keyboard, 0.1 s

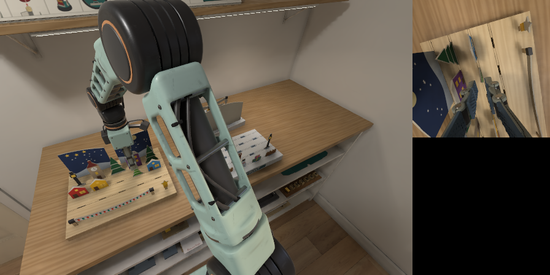R -274 537 443, -1 100 0, 44 0 -90, 18. Base. Head -27 43. Camera 636, 0 68 73, 100 0 0

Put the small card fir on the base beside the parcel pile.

> f4
